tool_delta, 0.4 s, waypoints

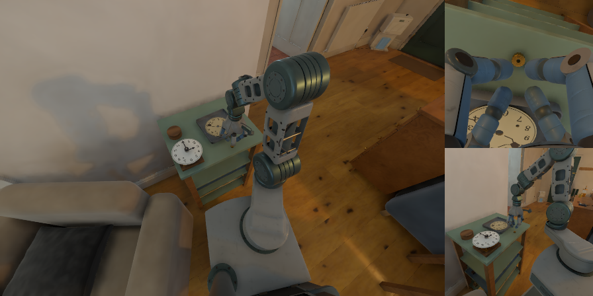R 54 643 488, 0 100 0, -100 0 3, 26, tips 0 -22 156, 22 0 155, 0 23 156, -24 0 156. Base. Camera 713, 0 83 56, 100 0 0

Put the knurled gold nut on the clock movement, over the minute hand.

R499500511500500508505t500497502i503500502m500502502r498500502 B501500499
